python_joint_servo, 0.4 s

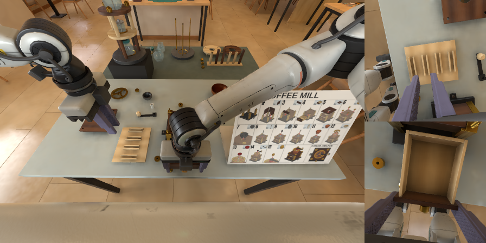R joints 100 9 -114 121 -91 65 -71, 275 -9 67, -3 0 -100, 0 -100 0, 105. L joints 115 55 -113 122 -79 81 -28, 380 231 178, 0 0 -100, 100 -1 0, 22. Torso joints 400. Base. Head 0 54. Camera 143 0 539, 58 0 -81, 0 -100 0
right.servo_j([1.745, 0.166, -1.990, 2.106, -1.590, 1.136, -1.239])
right.gripper.move(0.105)
left.servo_j([2.008, 0.966, -1.967, 2.127, -1.380, 1.421, -0.485])
left.gripper.move(0.022)
torso.move(0.400)
base.move(0.000, 0.000, 0.000)
head.move(-0.001, 0.949)

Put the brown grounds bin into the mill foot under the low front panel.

right.servo_j([1.707, 0.118, -2.025, 2.012, -1.595, 1.103, -1.281])
right.gripper.move(0.095)
left.servo_j([2.009, 0.966, -1.966, 2.127, -1.378, 1.422, -0.486])
